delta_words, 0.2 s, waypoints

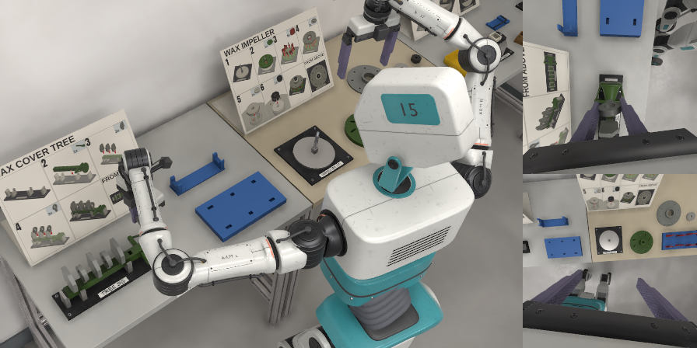R 361 1165 1372, 0 100 0, 89 0 46, 128. L -212 1473 1040, 0 100 1, 77 0 -63, 47. Base. Camera 1631, 6 77 64, 100 -7 0

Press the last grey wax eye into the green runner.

R right 0 L left 30 down 10 near 30 cw 8 tipleft 1 close 10 B500500500
